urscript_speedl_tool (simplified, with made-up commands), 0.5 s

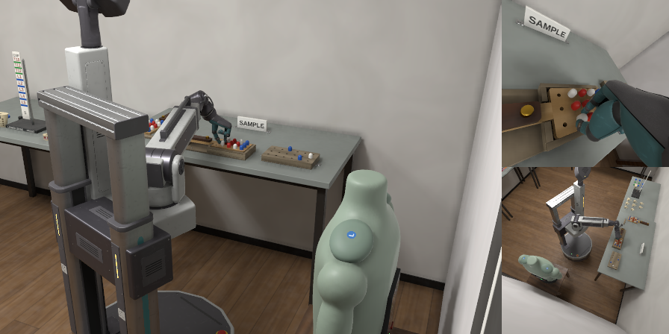R -114 829 2198, 0 100 0, 93 0 37, 0, tips 16 36 122, 16 62 122, 7 33 72, -8 29 65, -17 31 57. Base. Camera 1673, 1 40 92, 100 -2 0

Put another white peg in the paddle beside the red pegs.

speedl(in_tool([0.000, -0.001, 0.012, 0.00, 0.00, 0.00]), a=5)
rq_move(254)
set_thumb([0.001, 0.006, -0.001])
set_index([0.001, -0.009, -0.002])
set_middle([0.000, 0.000, -0.002])
set_ring([0.000, 0.000, 0.000])
set_little([0.000, 0.000, -0.003])
set_base([0.000, 0.000, 0.000])
